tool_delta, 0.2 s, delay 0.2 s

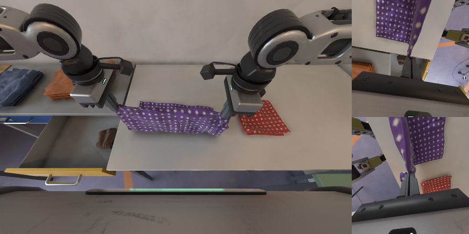R 149 300 205, 0 100 5, 6 -5 100, 2. L -192 300 231, 1 100 5, -6 5 -100, 2. Base. Head 0 57. Camera 1326, 0 84 54, 100 0 0

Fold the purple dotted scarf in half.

R499520517501500501499 L499480517499500501498 B500500500
